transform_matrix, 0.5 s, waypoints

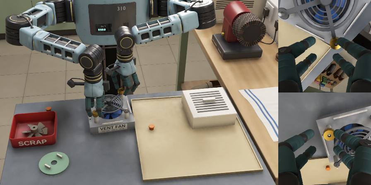R 499 -98 113, 0 0 -100, -99 16 0, 32, tips 18 -25 131, 19 23 130, -19 25 131, -19 -25 131. L 383 21 111, 0 -1 -100, -84 -55 0, 37, tips 17 30 131, 19 -24 131, -19 -24 131, -19 25 131. Base. Camera 1542 -83 977, -79 11 -61, 13 99 0
right matrix: -0.165 -0.986 0.003 0.499 -0.986 0.165 0.001 -0.098 -0.002 -0.003 -1.000 0.113; gripper: 0.032; thumb: 0.018 -0.025 0.131; index: 0.019 0.023 0.130; middle: -0.019 0.025 0.131; ring: -0.019 -0.025 0.131
left matrix: 0.548 -0.836 0.002 0.383 -0.836 -0.548 -0.007 0.021 0.006 0.002 -1.000 0.111; gripper: 0.037; thumb: 0.017 0.030 0.131; index: 0.019 -0.024 0.131; middle: -0.019 -0.024 0.131; ring: -0.019 0.025 0.131
base: 0.000 0.000 0.000

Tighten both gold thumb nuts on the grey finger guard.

right matrix: -0.165 -0.986 0.001 0.494 -0.986 0.165 0.001 -0.082 -0.001 -0.001 -1.000 0.118; gripper: 0.035; thumb: 0.018 -0.026 0.131; index: 0.019 0.026 0.131
left matrix: 0.549 -0.836 0.000 0.355 -0.836 -0.549 -0.005 0.022 0.004 0.002 -1.000 0.117; gripper: 0.036; thumb: 0.018 0.027 0.131; index: 0.019 -0.026 0.131; middle: -0.019 -0.026 0.131; ring: -0.019 0.026 0.131
base: 0.000 0.000 -0.001
